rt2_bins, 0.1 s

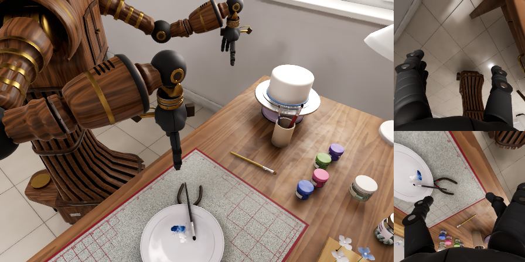R 412 -453 167, -2 1 -100, -17 98 1, 106, tips 0 -63 145, 23 103 129, 0 61 147, -23 103 129. L 700 238 86, 0 0 -100, 0 -100 0, 126, tips 0 76 145, 23 -74 147, 0 -74 147, -23 -74 147. Camera 432 -948 668, 7 74 -67, 100 -9 1

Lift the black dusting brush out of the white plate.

0 129 122 123 129 130 142 73 128 129 129 128 128 128 128 126 129 128 128 128 128 128 128 128 128 128 0 128 128 128 128 128 128 128 128 128 128 128 128
